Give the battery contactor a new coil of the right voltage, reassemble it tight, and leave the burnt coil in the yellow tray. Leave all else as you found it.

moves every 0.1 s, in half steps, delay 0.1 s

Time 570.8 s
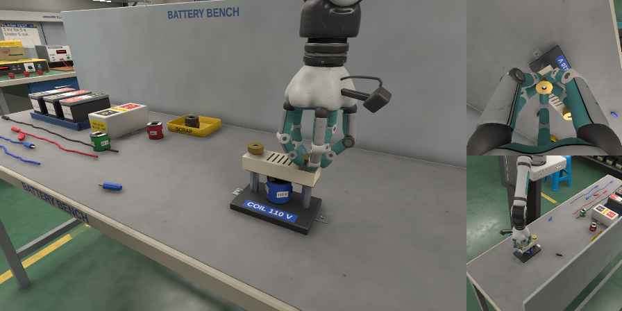C525 R530548350500600500417500556023t500480646i519492646m512515645r488516646l481495646e448427337

R496496500500606500500t500512493m489486490l520504489
R497494501500606500500
R497494501500604500500
R497496501500604500500
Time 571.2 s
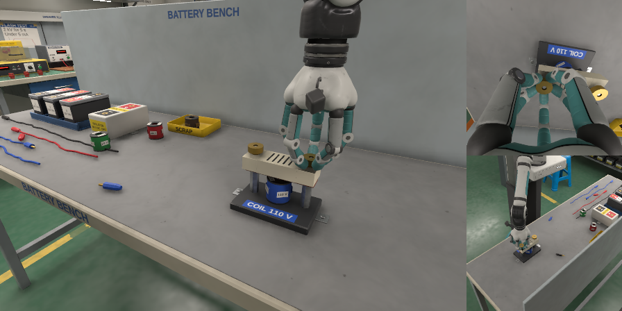C525 R530548350500600500483500599023t500481646i518493646m511515645r488516646l482495646e448427337

R498496499500604500500
R498494499500604500500
R497496501500604500500l520503488
R497496501500598500500
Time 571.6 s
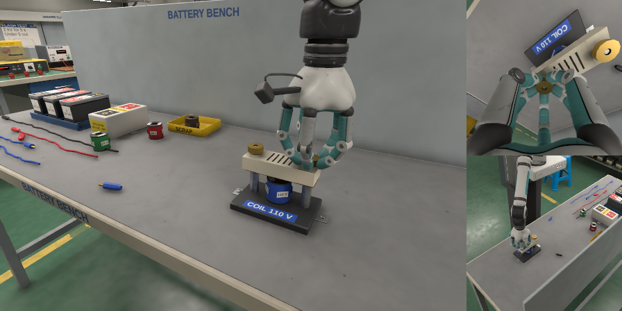C525 R530549350500600500558500581023t500481646i518493646m511515645r488516646l482495646e448427337

R497494501500560500500
R497494501500520500500
Ri482510488m489487490r512485489
hold
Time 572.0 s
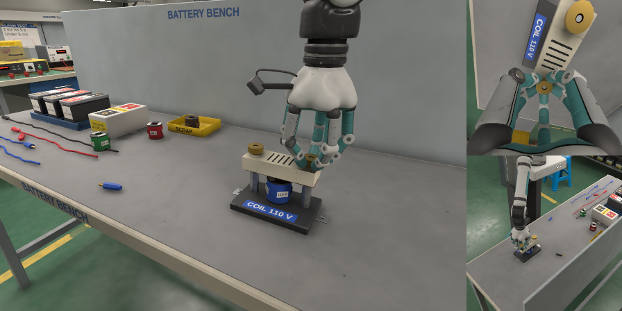C525 R530549350500600500589500546023t500481646i518493646m511515645r488516646l482495646e448427337

hold
hold
R498494499500528500500t500515491i478511485m488483488r515482486l524504485
R498494499500558500500t500521487i471513478m483477481r519476479l531506478
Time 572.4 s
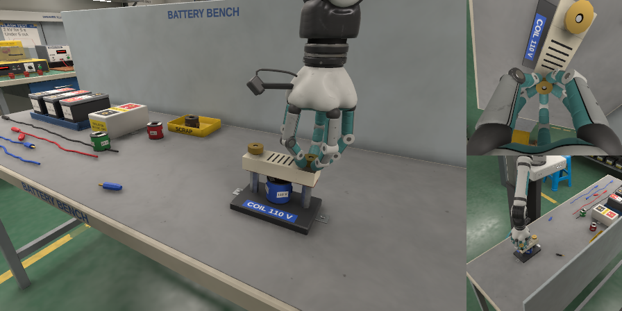C525 R530549350500600500589500546023t500481646i518493646m511516645r488516646l482495646e448427337

R498494499500566500500t500522486i470513476m482476480r520475477l532507477
R497494501501566498500
R497494501501568498500
R497494501500568500500l532506477
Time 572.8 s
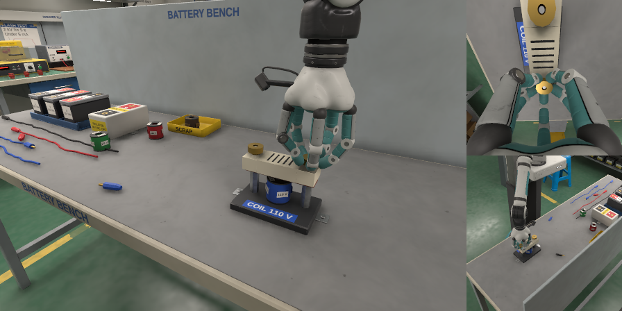C525 R530549350500600500600500501022t500481645i518493646m511515645r488515646l482495646e448427337

R498494499500566500500
R498494499500566500500
R498494499500566500500
R498494499500566500500
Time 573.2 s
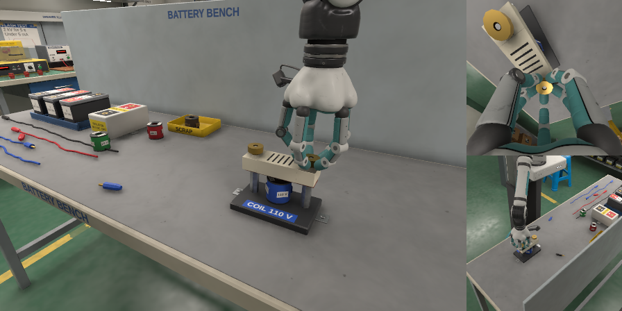C525 R530549350500600500588500452022t500481645i518493646m511515645r488515645l482495646e448427337

R497494501500568500500i470515476l533505476
R497494501500568500500
R498494499501568498500i471517476m479478479r517474478l533502476
R498494499499564497500
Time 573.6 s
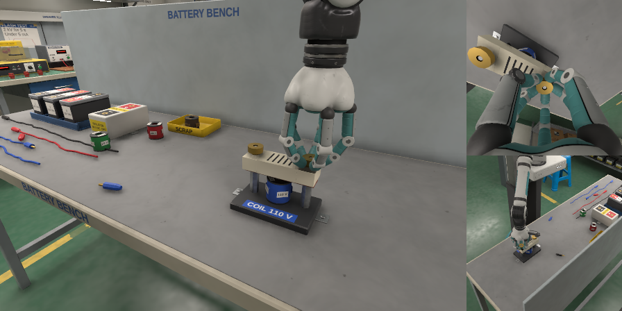C525 R530549350499600500553500415022t500482645i517491646m513514645r491517645l482497645e448427337

R498494499498548499500i472520476m477480480r514473479l533499477
R500494500500532500500
R498494499500526500500i472522476m475480479r513472479l533497477
R496498498500492500500i472523475m475481479r512471478l534496476
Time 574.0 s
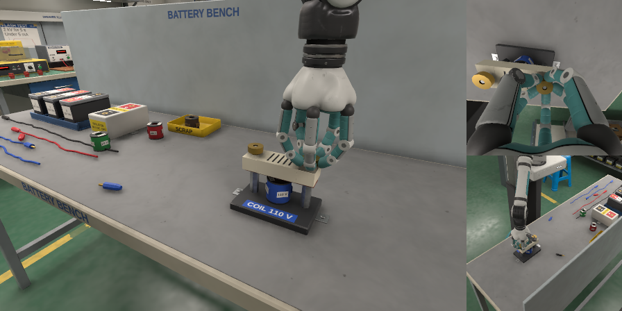C525 R530549350500600500520500402022t500482645i517490646m514513645r492517645l482498645e448427338

hold
R496496498500496500500
Ri472523475l534496476
hold
Rt500513492i480514485m486486489r509482488l522501487
